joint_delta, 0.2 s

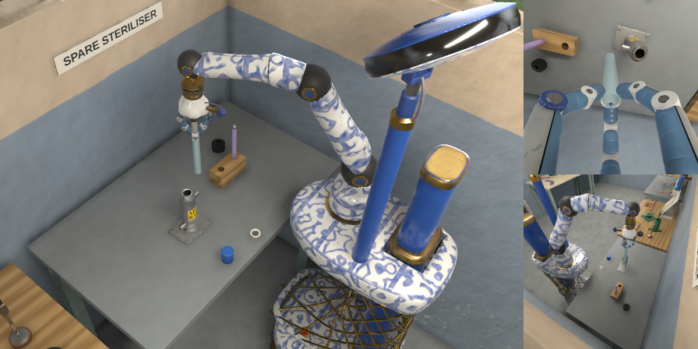R joints -31 24 -8 73 3 82 -49, 512 213 378, 1 0 -100, 31 95 0, 17, tips 0 -16 146, 14 8 146, -15 9 146. Torso joints 564. Base. Camera -307 1059 1462, 38 -56 -73, -80 -59 4

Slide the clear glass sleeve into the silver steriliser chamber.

R469527525450497525503485t500513494i484492491m516491491 B500500500
